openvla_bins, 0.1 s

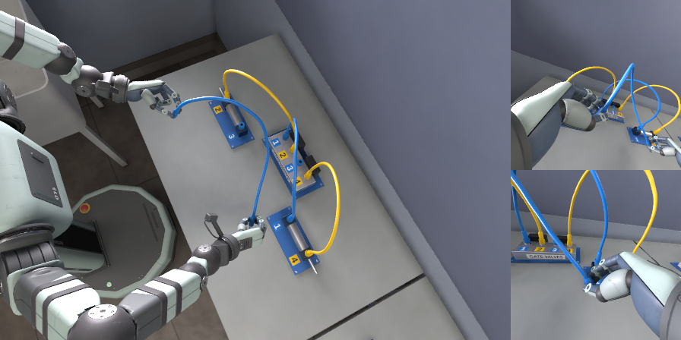R -8 139 911, 5 -36 93, 100 7 -2, 8, tips 14 29 104, 19 50 105, 6 48 105, -8 36 47. L -199 -143 803, 67 72 17, -66 68 -33, 8, tips 13 -30 104, 19 -51 105, 4 -50 105, -8 -36 47. Base. Camera 1009, 5 -31 -95

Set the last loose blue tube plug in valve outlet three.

126 122 125 132 133 141 0 128 128 128 128 128 128 128 128 128 128 128 128 129 129 134 132 123 123 0 128 128 128 128 128 128 128 128 128 128 128 128 128 128 128
